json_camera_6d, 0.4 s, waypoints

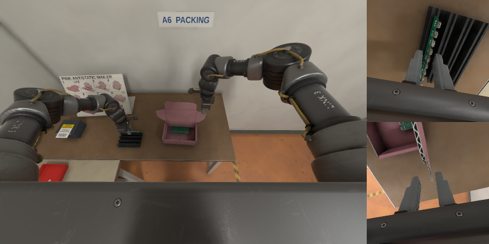R 119 -71 754, 0 53 85, 6 -85 53, 26. L -365 62 855, 0 53 85, 1 85 -53, 19. Base. Head 0 58. Camera 1618, 0 -53 -85
{"right": {"position": [0.119, -0.071, 0.754], "rotation": [-0.998, -0.052, 0.033, 0.061, -0.846, 0.530], "gripper": 0.026}, "left": {"position": [-0.365, 0.062, 0.855], "rotation": [1.000, -0.013, 0.005, 0.014, 0.849, -0.528], "gripper": 0.019}, "base": [0.000, 0.000, 0.000], "head": [0.002, 1.010]}

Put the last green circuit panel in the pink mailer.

{"right": {"position": [0.119, -0.070, 0.754], "rotation": [-0.998, -0.052, 0.033, 0.061, -0.845, 0.530], "gripper": 0.026}, "left": {"position": [-0.365, 0.062, 0.855], "rotation": [1.000, -0.013, 0.005, 0.014, 0.849, -0.528], "gripper": 0.012}, "base": [0.000, 0.000, 0.001], "head": [0.002, 1.010]}
